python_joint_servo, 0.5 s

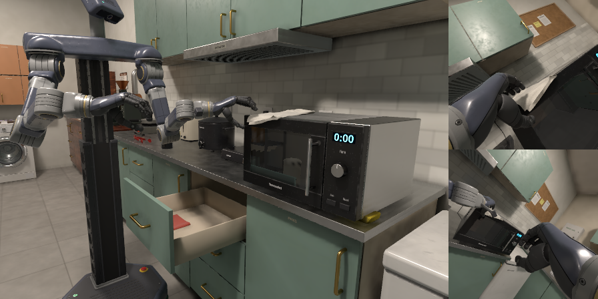R joints 24 46 -32 66 99 -62 -69, 628 -44 1191, 30 68 -67, 28 61 74, 23, tips 15 28 124, 21 66 125, 4 66 125, -13 66 122, -28 68 109. L joints 9 28 -19 83 -76 -72 70, 606 370 1185, 41 71 -57, -29 -49 -82, 66, tips 15 -6 124, 21 -87 125, 4 -87 125, -13 -88 122, -28 -89 109. Torso joints 744. Camera 1411 -346 1271, -78 59 -19, 60 80 0
right.servo_j([0.412, 0.811, -0.567, 1.151, 1.731, -1.079, -1.200])
right.gripper.move(0.023)
right.move_thumb(0.015, 0.028, 0.124)
right.move_index(0.021, 0.066, 0.125)
right.move_middle(0.004, 0.066, 0.125)
right.move_ring(-0.013, 0.066, 0.122)
right.move_little(-0.028, 0.068, 0.109)
left.servo_j([0.149, 0.490, -0.333, 1.454, -1.335, -1.250, 1.220])
left.gripper.move(0.066)
left.move_thumb(0.015, -0.006, 0.124)
left.move_index(0.021, -0.087, 0.125)
left.move_middle(0.004, -0.087, 0.125)
left.move_ring(-0.013, -0.088, 0.122)
left.move_little(-0.028, -0.089, 0.109)
torso.move(0.744)

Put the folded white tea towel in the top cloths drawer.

right.move_ring(-0.013, 0.065, 0.122)
right.move_little(-0.028, 0.067, 0.110)
left.servo_j([0.196, 0.531, -0.310, 1.381, -1.317, -1.174, 1.245])
left.move_index(0.021, -0.088, 0.125)
